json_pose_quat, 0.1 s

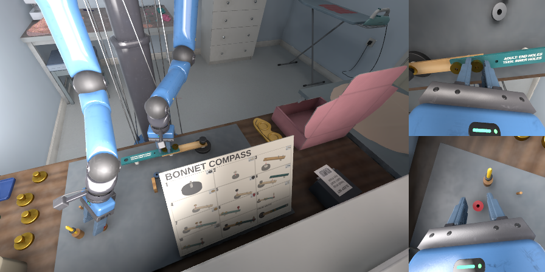R 544 -384 71, 15 -47 -87, -95 -31 0, 45. L 380 -75 66, 0 0 -100, -52 -85 0, 27. Base. Camera 855 -206 689, -54 38 -75, 53 85 4
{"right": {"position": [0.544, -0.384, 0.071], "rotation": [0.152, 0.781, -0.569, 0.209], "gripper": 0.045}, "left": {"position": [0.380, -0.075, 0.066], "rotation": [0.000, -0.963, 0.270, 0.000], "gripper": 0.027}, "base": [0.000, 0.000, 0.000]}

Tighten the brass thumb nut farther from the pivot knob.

{"left": {"position": [0.380, -0.076, 0.066], "rotation": [0.000, -0.964, 0.266, 0.000], "gripper": 0.042}}
